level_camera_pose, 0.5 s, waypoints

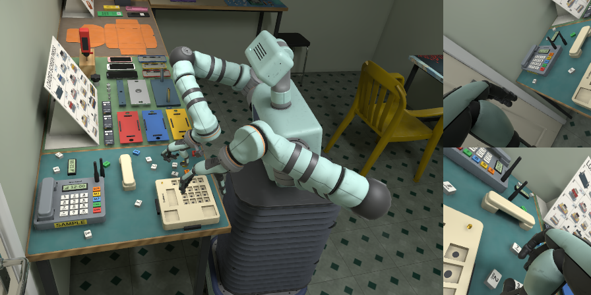R -64 876 1010, 0 100 0, -97 0 24, 20, tips 13 16 90, 14 63 91, 5 36 63. L 31 659 674, -1 100 0, 100 1 -3, 81, tips 13 10 103, 18 -89 104, 3 -90 105. Base. Camera 933, 7 61 79, 99 -11 0
R484719502500600500403500524020t500500500i500500500m500500500 L508665418499600500600501497081t500500500i500500500m500500500 B500500500

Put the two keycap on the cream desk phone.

R484732503500600500403500522026t500496500i499503500m500500499
